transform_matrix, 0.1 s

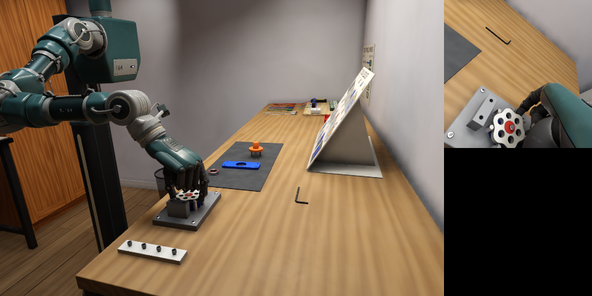R 550 -401 42, -1 2 -100, 100 2 -1, 35, tips 15 12 125, 15 79 125, 6 45 62, -11 42 56, -22 42 51. Base. Camera 832 -896 318, -35 89 -30, 94 35 -6
matrix: -0.020 1.000 -0.009 0.550 1.000 0.020 0.019 -0.401 0.020 -0.009 -1.000 0.042; gripper: 0.035; thumb: 0.015 0.012 0.125; index: 0.015 0.079 0.125; middle: 0.006 0.045 0.062; ring: -0.011 0.042 0.056; little: -0.022 0.042 0.051
base: 0.000 0.000 0.000

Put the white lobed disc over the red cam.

matrix: -0.020 1.000 -0.009 0.550 1.000 0.020 0.019 -0.401 0.020 -0.008 -1.000 0.042; gripper: 0.040; thumb: 0.015 0.009 0.125; index: 0.015 0.084 0.125; middle: 0.006 0.044 0.066; ring: -0.010 0.040 0.058; little: -0.021 0.041 0.052
